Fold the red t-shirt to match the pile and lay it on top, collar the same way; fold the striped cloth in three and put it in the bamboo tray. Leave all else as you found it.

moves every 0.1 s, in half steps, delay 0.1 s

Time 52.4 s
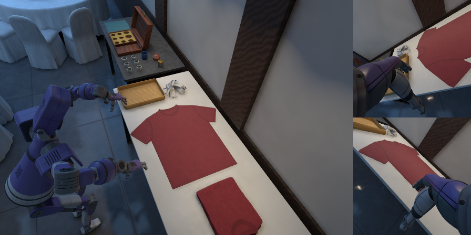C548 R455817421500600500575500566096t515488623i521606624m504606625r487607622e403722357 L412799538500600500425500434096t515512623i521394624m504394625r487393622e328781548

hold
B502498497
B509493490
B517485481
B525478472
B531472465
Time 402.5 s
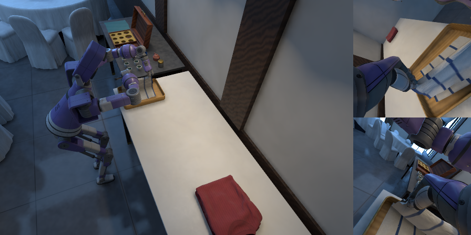C548 R403820633494598518468481593000t516540625i521551626m503547624r487547622e443771533 L456813649521596518465491593000t514457624i522450625m509445627r487453621e369778665

R507514482506502503500 L507516476e507504496
R507516482506502503500 L507518476503500500500
R504514482507500501500 L507518476503500500500
R504514482507500501500 L509518477503500500500
R504516484506502503500 L507518479504500501500
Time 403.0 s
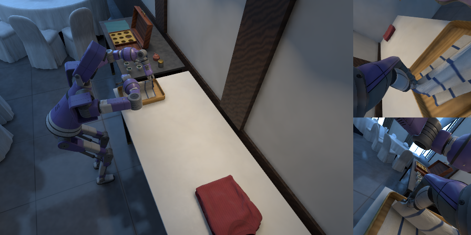C548 R405824627492596525469474591000t516540625i521551626m503547624r487547622e445775525 L458818641520596521465487593000t514457624i522450625m509445627r487453621e372780664

R504516484506502503500 L507518479
R506516483506500503500 L507518479501500501500
R504516482506500503500 L507520479501500501500
R504516484506502503500 L506520480501502501500
R504514484504502501500 L506518480501502501500
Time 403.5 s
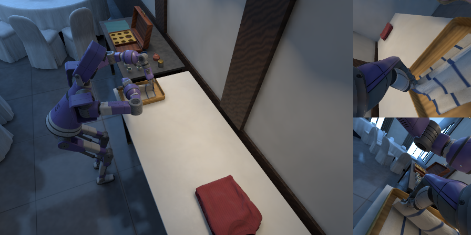C548 R406828623490595530471469590000t516540625i521551626m503547624r487547622e446781519 L460823636519596523466485593000t514457624i522450625m509445627r487453621e374782662

R503514486504500501500 L506516483501500501500
R504516487504500501500 L506518483
R504516487504502501500 L506518483500500503500
R503514486504502501500 L506518483
R504512487504500501500 L504518484
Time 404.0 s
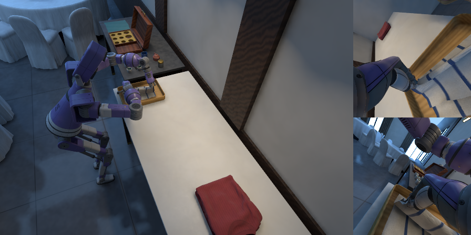C548 R407832620489593534472465589000t516540625i521551626m503547624r487547622e446786513 L461828631517596523466483593000t514457624i522450625m509445627r487453621e377784660

R503514489504500501500 L506518486501502501500
R503514489504502501500 L504516487
R504512487504502501500 L504516487
R503510489504500501500 L504516487499500501500
R503512492504500501500 L504516490
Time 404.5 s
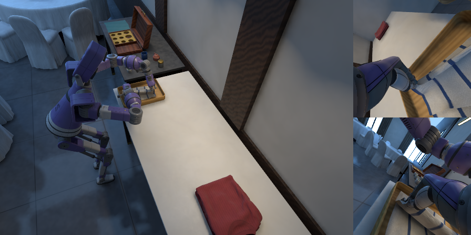C548 R408836616488592538474461588000t516540625i521551626m503546624r487547622e446790508 L462833627516596524467483593000t514457624i522450625m509445627r487453621e379786658

R503512492 L504516490500500503500
R503510492503500500500 L504516490
R503510492504500501500 L503514492
R503510492 L503512494
L501506496e504496499
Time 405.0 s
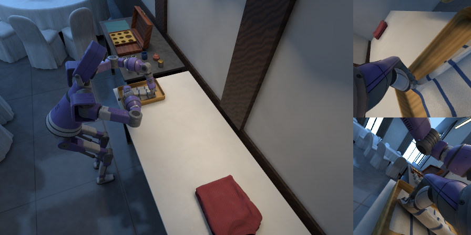C548 R409839614487590541474457587000t516540625i521551626m503546624r487547622e445793504 L463837625515596523468482593000t514457624i522450625m509445627r487453621e381788656

hold
L500500500
hold
hold
R500496503 L499494504
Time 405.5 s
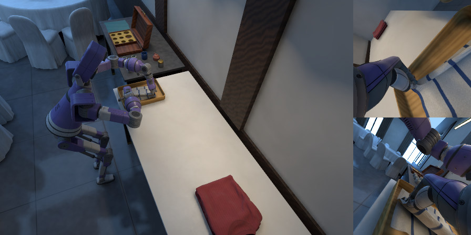C548 R409839614487590541474457587000t516540625i521551626m503546624r487547622e445793504 L463838624515596523468482593000t514457624i522450625m509445627r487453621e381787656

R497492506497500500500 L497488508
R497490508496498499500 L499484510499500499500
R496488510e506478517 L497486511
R496488510496500499500e504482516 L497486511
R496488510496500499500 L496486510499498499500
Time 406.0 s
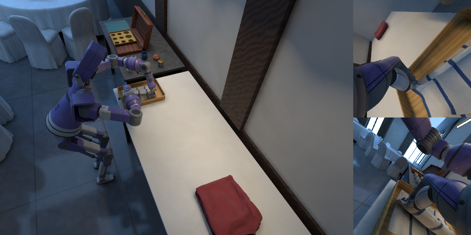C548 R408837616488592538473460587000t516540625i521551626m503546624r487547622e446789508 L463835627515596523468483593000t514457624i522450625m509445627r487453621e380786658

R499488510496498499500 L497484511
R497488511496498499500 L496484513
R497486511496500499500 L496484513
R496486510496500499500 L496484513500500497500
R497486511496500499500 L497484514
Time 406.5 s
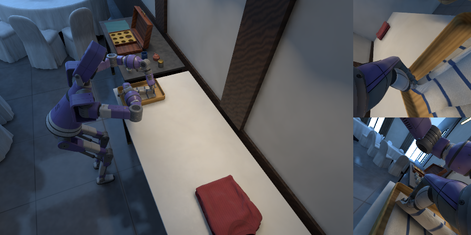C548 R407834618489593534472464589000t516540625i521551626m503547624r487547622e447784513 L461830630516596522467484593000t514457624i522450625m509445627r487453621e377784659

R496486513496500499500 L496484516
R496488513496498499500 L496484516499498499500
R496486513496498499500 L494484517
R494486514496500499500 L494482517499500499500
R496486516494500497500 L494482517499500499500
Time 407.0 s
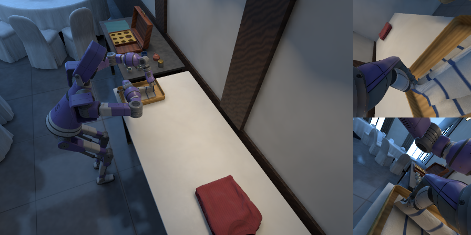C548 R406830622490595530470468590000t516540625i521551626m503547624r487547622e446780518 L460826634518596522466485593000t514457624i522450625m509445627r487453621e375783661

R496486516494500497500 L494484520497500497500
R494486514496500499500 L494484520
R494484514496500499500 L494484520499500499500
R496484516494498497500 L494482523499500499500
R494486517494498497500 L493484524497500500500
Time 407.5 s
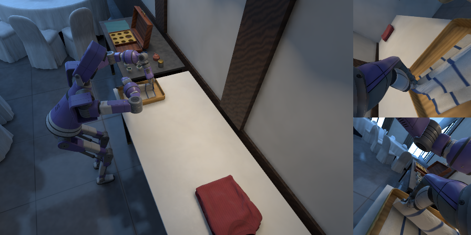C548 R405826626492597524469474591000t516540625i521551626m503547624r487547622e446775525 L458820640520596520466488593000t514457624i522450625m509445627r487453621e372782663

R496484518496500499500 L493484524496498499500
R494484517494500500500e493478524 L493484521e489488508
R494484517493500499500 L493484524499500499500
R493486518494500497500 L491486525497500497500
R493486521494498497500 L491488525497500497500
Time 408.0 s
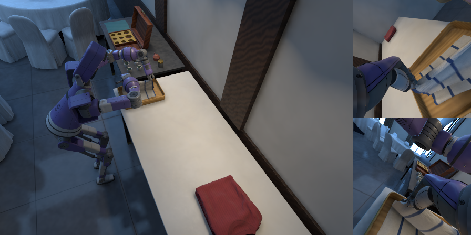C548 R404822630493598520468479593000t516540625i521551626m503547624r487547622e444770531 L457816646521596517465491593000t514457624i522450625m509445627r487453621e369780665

R491486523494498497500 L490488530496500499500
R491484523493500499500 L490488532
R493484524492500497500 L489490534497500500500
R493488524493498496500 L490490532496500499500
R494494514 L490492530496500499500
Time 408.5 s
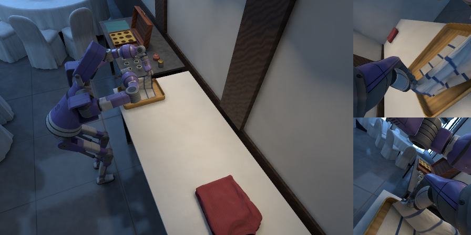C548 R401818637496599512466487593000t516540625i521551626m503547624r487547622e440766540 L453813655522597513465495594000t514457624i522450625m509445627r487453621e367779667

R499500504 L493496521
R504508493501500501500 L499506507500498500500
R504516484504500501500 L503518494
R506516480506500503500e511504475 L507524487503500500500
R507514479506502503500e513506470 L509522483504500501500
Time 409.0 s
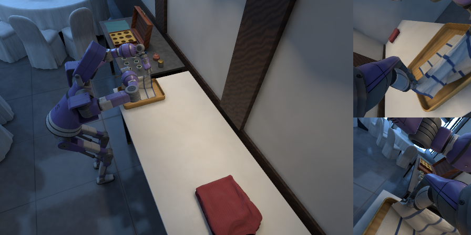C548 R402820636495599514466485593000t516540625i521551626m503547624r487547622e441768537 L453815657522597513465496593000t514457624i522450625m509445627r487453621e366780667

R507512479507502501500e511508472 L507518479504500501500
R506514480507502501500 L509516475504500501500
R506514480506502503500 L510512473504500501500
R504514479506502503500 L509514472504500501500
R506512480506500503500 L510514473504500501500
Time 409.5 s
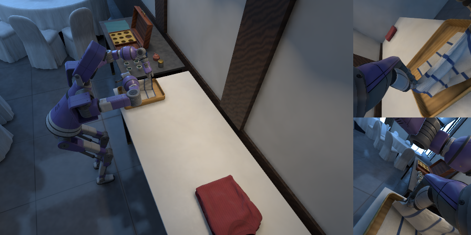C548 R404823630493598520468479592000t516540625i521551626m503547624r487547622e444771530 L455819651521596517465491593000t514457624i522450625m509445627r487453621e368782665

R506514480506500503500 L509516475504500501500
R504516482506502503500 L507516476504500501500
R504514482507502501500 L509516477504500501500e507498496
R506514483507500501500 L507514476504500501500
R506514483506500503500 L506514477504500501500
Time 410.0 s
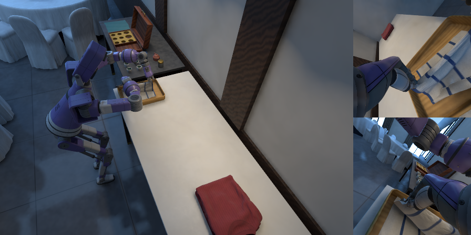C548 R405827625491596526470472591000t516540625i521551626m503547624r487547622e446776523 L457824644519596521465487593000t514457624i522450625m509445627r487453621e371782664

R504514484506502503500 L507516479503500500500
R504514484506502503500 L507518482503500500500
R504514484506500503500 L506516480504500501500
R504516484504500501500 L506516480503500503500
R504514487504500501500 L507516482
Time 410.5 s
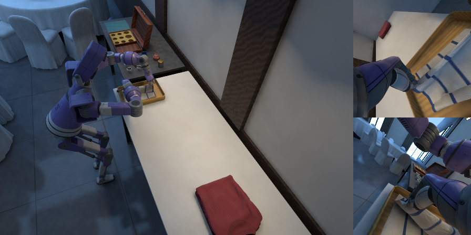C548 R406831621489594532471467590000t516540625i521551626m503547624r487547622e447781516 L459828638518595524465483592000t514457624i522450625m509445627r487453621e374783662

R504514487504500501500 L507518484501498501500
R504514487504500501500 L507516484503498503500
R504514487504500501500 L506514483
R504514487504500501500 L506516483501500501500
R504512487504500501500 L506516486501500501500
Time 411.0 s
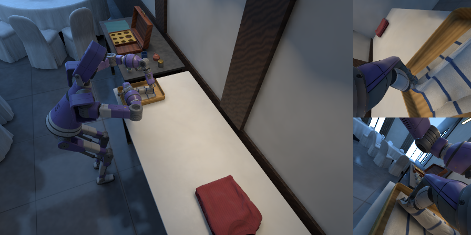C548 R408835618488593535471463588000t516540625i521551626m503547624r487547622e447786511 L461833634516595526465481592000t514457624i522450625m509445627r487453621e377785660

R503512489504500501500 L504516487500500503500
R501512490 L504514487501500504500
R504512490503500500500 L504514487
R504512490504500501500 L506514489501500501500
R503512492 L503516492501498501500
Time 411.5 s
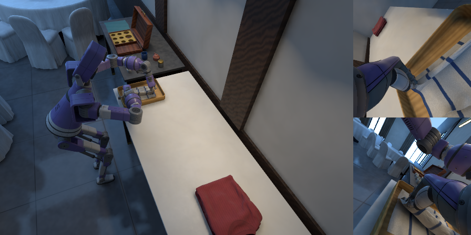C548 R409838615488592538471460587000t516540625i521551626m503547624r487547622e446789507 L462837630513595527465479591000t514457624i522450625m509445627r487453621e379787658

R503510492501500501500 L503516492504498501500
R503510492503500500500 L504514490
R501510493 L504512490501500501500
R501506496501500501500
hold
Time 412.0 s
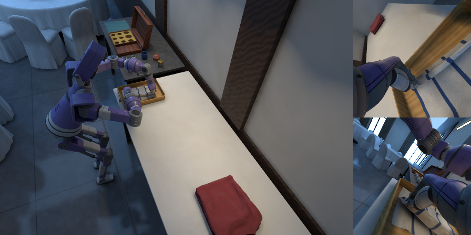C548 R409841613487591540471458586000t516540625i521551626m503547624r487547622e446790505 L463840628511595529465477591000t514457624i522450625m509445627r487453621e381788656

R500500500
hold
hold
R500502497 L501502496
R501504496 L503504494
R503506494 L504504493
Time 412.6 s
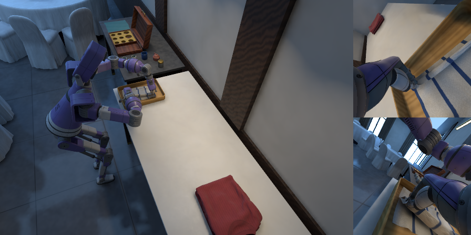C548 R409841612487591540472458586000t516540625i521551626m503547624r487547622e446790504 L463841627512595529465477591000t514457624i522450625m509445627r487453621e381788656

R503506494503500500500 L503504492499500499500
R501506493 L503506492
R503506492 L503506492497500500500
R503506492501500501500 L504506490e507496496
R504506493 L504506490
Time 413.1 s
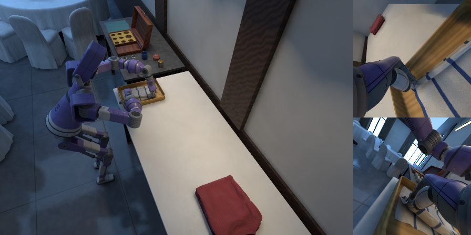C548 R410843610486590542472456585000t516540625i521551626m503547624r487547622e445791502 L464842625512595527465478591000t514457624i522450625m509445627r487453621e382789655

R503506492 L503506492499502499500
R501506493503502500500 L503504492
R501506496 L504504493
R503504494 L503504494
R501504496 L501502496
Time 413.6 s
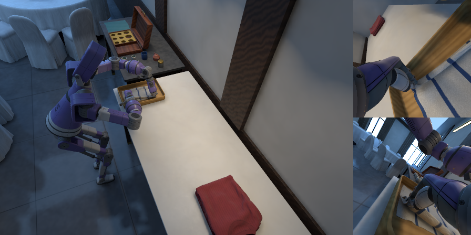C548 R411844609487589543473455585000t516540625i521551626m503547624r487547622e445792500 L465844623513596526466479592000t514457624i522450625m509445627r487453621e383789654

hold
L500500500
hold
Li497523488
Rt504534482i497479490m501495496r500504500 Lt506468482i497517491m496513493r500497501
Rt501512494i499498498m500508500r500512501 Lt503489494i499501498m495503496r500491501
R501500499t500491499i500513501m501514501r500521502 Lt502509500i500489500m497494498r500489500
Rt500486500i499516500m501518501r500514500 L501502499t502513500i499487500m498491498r500487500
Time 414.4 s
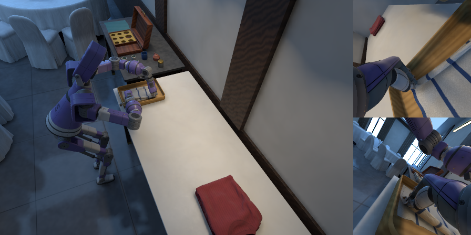C548 R411845609486589543473455585000t515541624i522553626m503551624r487554622e445792499 L465844622513596526466479592000t512457623i522448625m506444626r487448622e383789654

R501500499t501483501i499517499m502517501r501508499 Lt503516501i499487499m498491499
Rt500490501i500508499m501509501r500503499 L500500500499500499500t501509501i499493500m498495500r500494500
R501500499500498500500t500497500i500502499m500503500 L500500500t500503501i500498501m499499501
Rt500501500i500498500m499499500r500502500 Li500501501
R501500499 Lt500499500
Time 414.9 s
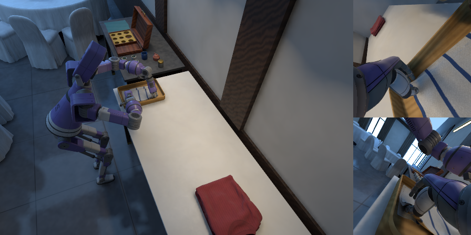C548 R411845608486589543472455585028t515525624i521568625m504568625r487567622e445790500 L465844622513596526466480592021t515471625i521435626m504436625r487436622e383790654

Rm500499500 Lt500499500
hold
hold
R501498499 L501498499
R503498494 L503496497
R504496490501500501500 L501494496
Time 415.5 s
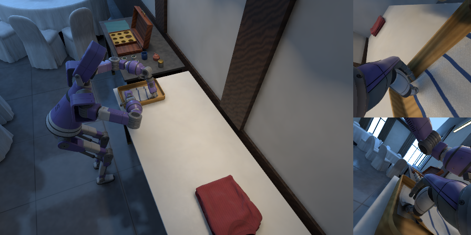C548 R411845608486589543472455585026t515527624i521567625m504567625r488567622e446789499 L465844622513596526466480592020t515470625i521436626m504436626r487436622e383789654

R504496490 L500492494
R504496490 L501492496
R504496490 L503492494
R504496490 L503492494
R504494490 L501492496501500501500
